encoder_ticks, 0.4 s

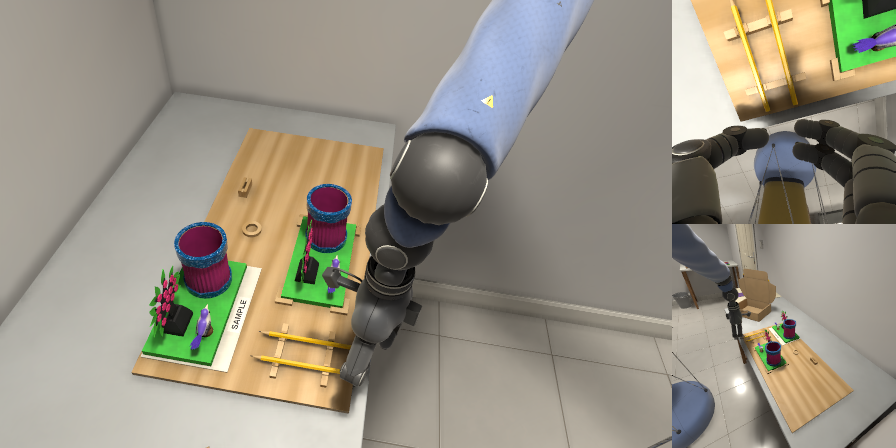R joints 116 11 -122 113 -56 14 -82, 646 55 825, 0 0 -100, 1 -100 0, 28, tips 0 -29 159, 15 21 160, -15 22 160. Torso joints 572. Base. Camera 569 408 1469, 28 -63 -72, -88 -47 7
3366,2175,660,3330,1409,2203,1115,28,0,-29,159,15,21,160,-15,22,160,572,0,0,2048

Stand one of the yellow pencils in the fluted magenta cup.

3366,2175,660,3330,1409,2203,1115,21,0,-24,158,15,20,160,-15,20,160,572,0,0,2048
